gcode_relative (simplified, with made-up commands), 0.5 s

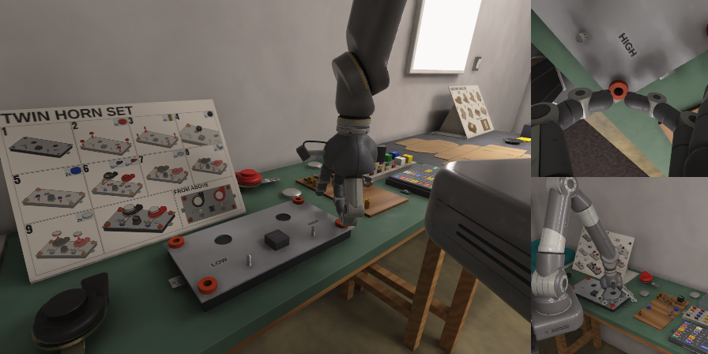R 371 166 50, 0 0 -100, 99 -15 0, 13, tips 0 -20 157, 30 116 165, 0 16 159, -30 117 163. Camera -110 383 327, 93 -11 -36, -11 -99 0

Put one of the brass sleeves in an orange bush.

G91 G1 X-0.2 Y-1.1 Z20.7 A0.0 B0.0 C0.0 S19.6
M100 (index) 0.0 7.2 -6.2
M100 (ring) 0.0 3.7 -2.6
